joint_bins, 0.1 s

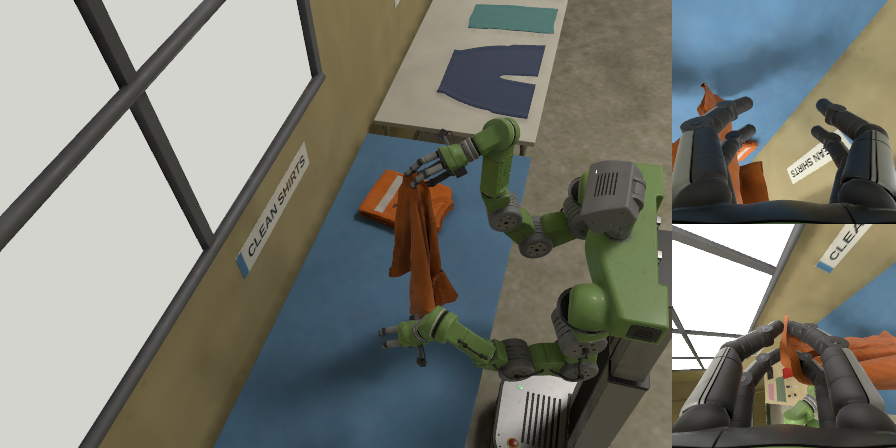R joints -18 58 73 50 133 146 -78, 553 1 1615, 81 45 -37, -14 -46 -88, 0, tips 20 -7 147, 18 9 148, -18 7 148, -18 -8 148. L joints 19 -7 92 61 135 155 -45, 548 275 1229, 53 -16 -83, 78 47 41, 70, tips 18 43 146, 18 -43 146, -18 -43 146, -18 43 146. Torso joints 768. Base. Camera 280 1030 2710, 30 -58 -76, -94 -31 -13

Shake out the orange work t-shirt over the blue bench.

129 112 137 136 122 132 128 0 128 128 128 128 128 128 128 128 128 128 128 128 126 126 128 128 126 127 127 141 128 128 128 128 128 128 128 128 128 128 128 128 128 128 128 128
